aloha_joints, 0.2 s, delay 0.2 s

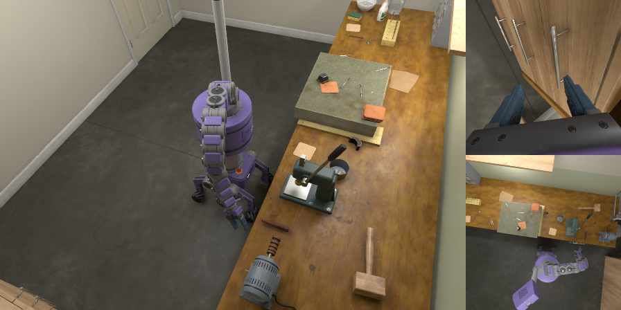R joints 72 27 -2 25 -39 -13 65, 326 -500 599, 53 -31 -79, 83 1 55, 66. Torso joints 33. Base. Camera 711 -1135 2198, -31 52 -79, 90 43 -7
[1.255, 0.473, -0.028, 0.431, -0.674, -0.222, 1.128, 0.70, 0.033, 0.000, 0.000, 0.000]

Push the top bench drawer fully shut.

[1.357, 0.450, -0.012, 0.464, -0.748, -0.237, 1.048, 1.00, 0.033, 0.000, 0.000, 0.000]
